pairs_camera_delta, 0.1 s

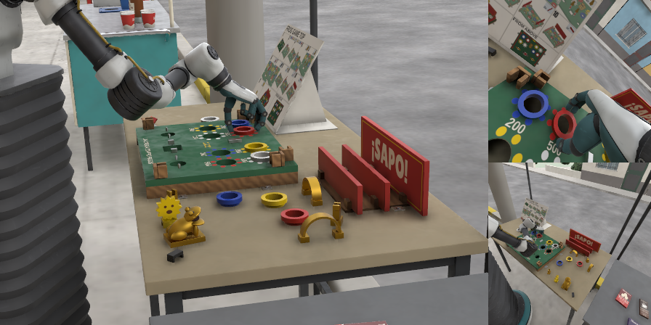R 0 -100 2011, 4 95 31, 98 -10 17, 58, tips 15 10 124, 24 83 125, 6 83 125, -10 43 56, -22 41 51. Base. Camera 600, -4 -95 -31

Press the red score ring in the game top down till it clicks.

position x=-1 y=-8 z=-3 rotation rx=+0.0 ry=+0.1 rz=-0.3 grip=-13 thumb thumb_x=+0 thumb_y=+5 thumb_z=+0 index index_x=-1 index_y=-2 index_z=+0 middle middle_x=+0 middle_y=-2 middle_z=+0 ring ring_x=+0 ring_y=-2 ring_z=+10 little little_x=+1 little_y=-2 little_z=+9 | base forward=+0 left=+0 turn_left=+0.0
